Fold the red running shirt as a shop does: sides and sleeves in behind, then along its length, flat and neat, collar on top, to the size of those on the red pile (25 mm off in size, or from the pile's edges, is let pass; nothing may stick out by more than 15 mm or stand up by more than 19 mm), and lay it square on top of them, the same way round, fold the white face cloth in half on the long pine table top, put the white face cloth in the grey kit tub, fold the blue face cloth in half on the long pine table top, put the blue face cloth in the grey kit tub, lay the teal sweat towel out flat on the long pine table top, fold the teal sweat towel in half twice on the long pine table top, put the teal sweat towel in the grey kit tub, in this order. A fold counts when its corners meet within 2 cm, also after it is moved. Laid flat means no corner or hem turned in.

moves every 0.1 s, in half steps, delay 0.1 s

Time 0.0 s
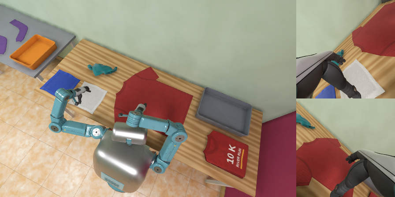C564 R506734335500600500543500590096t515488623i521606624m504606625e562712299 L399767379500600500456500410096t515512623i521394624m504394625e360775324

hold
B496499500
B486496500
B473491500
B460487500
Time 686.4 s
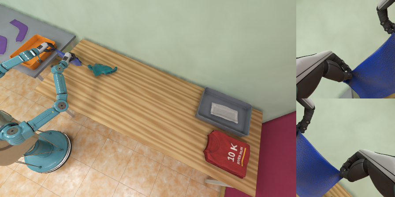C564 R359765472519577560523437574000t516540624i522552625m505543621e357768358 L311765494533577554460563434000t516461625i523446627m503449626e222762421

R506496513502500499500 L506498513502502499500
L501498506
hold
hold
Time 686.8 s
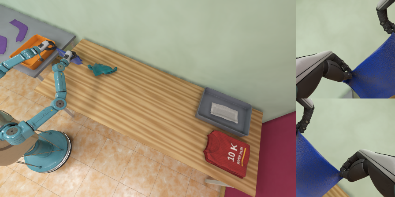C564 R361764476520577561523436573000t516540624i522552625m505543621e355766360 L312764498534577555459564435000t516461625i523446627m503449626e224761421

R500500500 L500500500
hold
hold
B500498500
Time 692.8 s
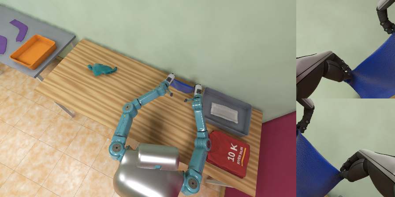C564 R627764408518577561521436574000t516540624i522552625m505543621e625766292 L579764428533577555461564434000t516461625i523446627m503449626e492761349

B512429501
B512430501
B511432501
B511434501
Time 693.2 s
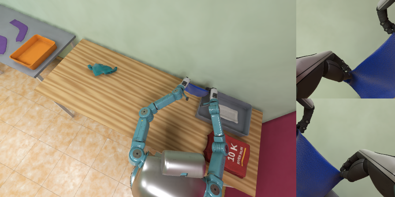C564 R654764401518577562521436574000t516540624i522552625m505543621e656766284 L605764422532577556461564434000t516461625i523446627m503449626e523761341

B510436501
B510439501
B509443501
B509447501
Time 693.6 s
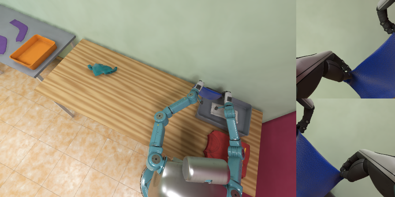C564 R685764394518577562521436574000t516540624i522552625m505543621e683766278 L636764414532577556462564434000t516461625i523446627m503449626e550761335

B508451501
B507456500
B506461500
B506466500
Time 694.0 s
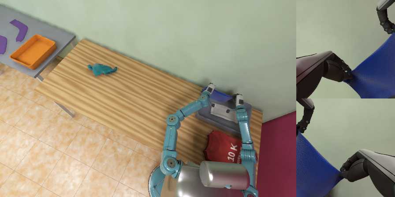C564 R706764389518577562521436574000t516540624i522552625m505543621e704766273 L657764409532577556462564434000t516461625i523446627m503449626e571761329

B505472501
B504478501
B502483500
B501489500
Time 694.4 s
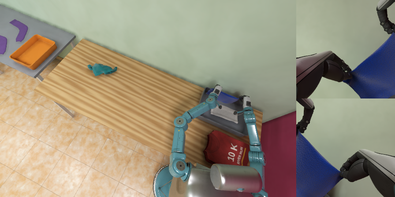C564 R718764386518577562521436574000t516540624i522552625m505543621e717766270 L669764407532577556462564434000t516461625i523446627m503449626e584761326

hold
hold
hold
hold
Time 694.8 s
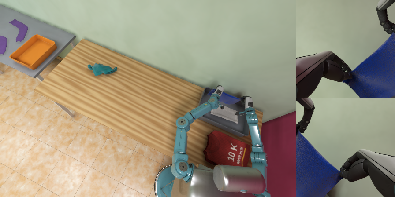C564 R721764385518577562521436574000t516540624i522552625m505543621e720766269 L672764406532577556462564434000t516461625i523446627m503449626e586761325

hold
hold
hold
hold
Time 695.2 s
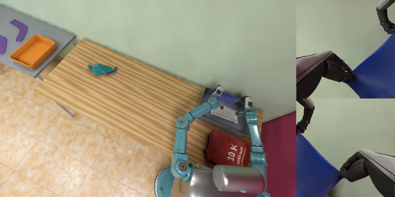C564 R721764385518577562520436574000t516540624i522552625m505543621e720766269 L672764406532577556462564434000t516461625i523446627m503449626e586761326

hold
hold
hold
hold
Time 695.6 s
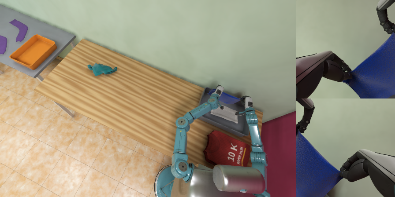C564 R721764385518577562520436574000t516540624i522552625m505543621e720766269 L672764406532577556462564434000t516461625i523446627m503449626e586761325

hold
hold
hold
hold
